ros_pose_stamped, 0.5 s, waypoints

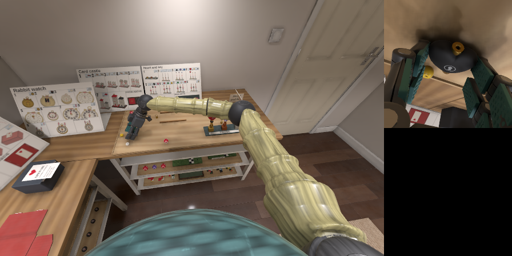R 737 287 39, -14 58 -81, -98 -22 1, 53. Base. Head -7 45. Camera 131 -10 650, 70 -9 -71, -12 -99 0
pose: {position: {x: 0.7372, y: 0.2866, z: 0.0385}, orientation: {x: -0.742, y: 0.594, z: 0.246, w: 0.190}}
gripper: {position: 0.0530}
base: {forward: 0.0000, left: 0.0000, turn_left: 0.000}
head: {pan: -0.123, tilt: 0.786}

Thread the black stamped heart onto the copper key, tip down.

pose: {position: {x: 0.7373, y: 0.2844, z: 0.0610}, orientation: {x: -0.746, y: 0.596, z: 0.233, w: 0.184}}
gripper: {position: 0.0449}
base: {forward: 0.0001, left: 0.0000, turn_left: 0.000}
